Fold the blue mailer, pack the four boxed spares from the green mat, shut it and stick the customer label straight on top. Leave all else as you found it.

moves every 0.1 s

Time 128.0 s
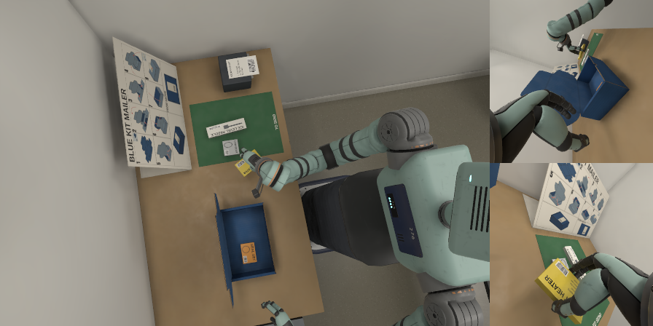C581 R508773292500600501432500573053t513509604i517576607m503571605e580773300 L525762173451587508539530413040t513487605i518435605m503434605e616765146

R488489470499483500500
R488489471499483501500e483491504
R488490471499482500500e482491506
R490491470499482500500e483491504
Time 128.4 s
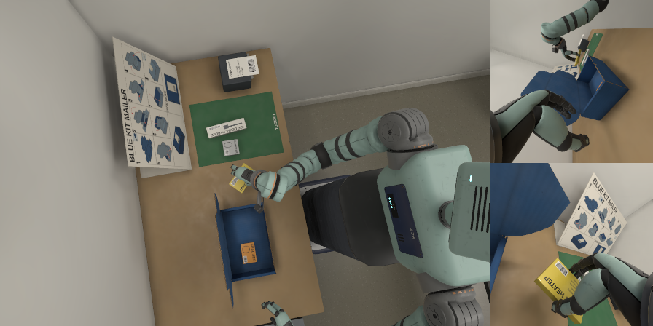C581 R503769278501600501415500552053t513509605i517576607m503571606e572770300 L525762173451587508539530413040t513487605i518435605m503434605e616765146

R496494469499483500500e488493503
R501496468499483500500
R503498467499482501500
R504499466499482501500
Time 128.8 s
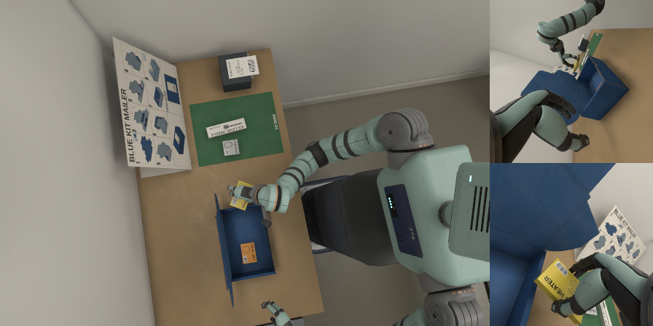C581 R503768263500600501404500527053t513509605i517576607m503571606e568767301 L525762173451587508539530413040t513487605i518435605m503434605e616765146

R504498467499483500500e488492504
R504498467499483500500e481487510
R504500467499483500500e479484512
R503502467499482499500e482485506
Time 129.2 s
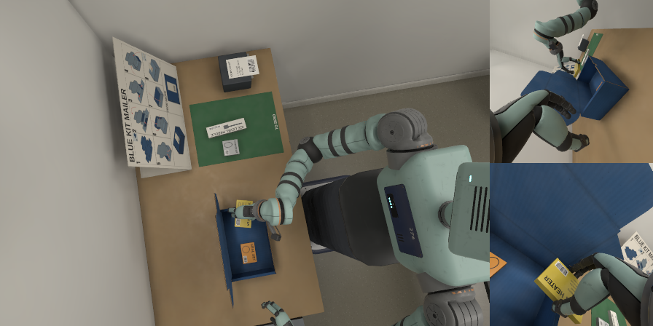C581 R504769247500600501400500501053t513509605i517576607m503571606e561762303 L525762173451587508539530413040t513487605i518435605m503434605e616765146

R501505468499482500500e485487502
R500508471499484500500e488489501
R500505483499490500500
hold
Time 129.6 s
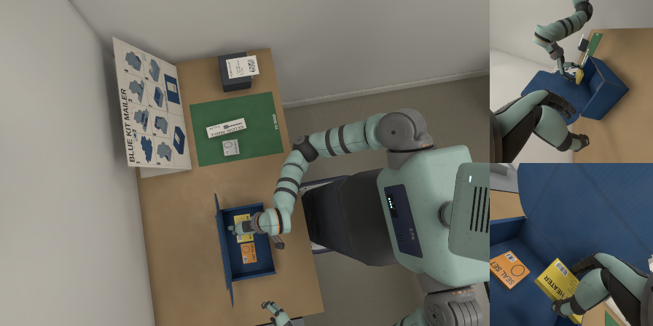C581 R504771237500600501402500482053t513509605i517576607m503571606e556758303 L525762173451587508539530413040t513487605i518435605m503434605e616765146

hold
hold
R501520501
R501541501
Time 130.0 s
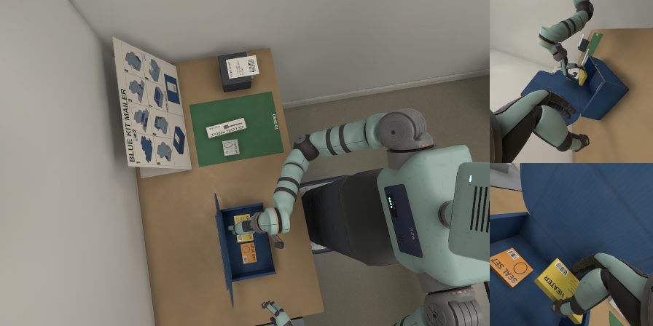C581 R504778237500600500402500482053t513509605i517576607m503571606e557758305 L525762173451587508539530413040t513487605i518435605m503434605e616765146

R501543502
R501537502
R501527502
R501516502
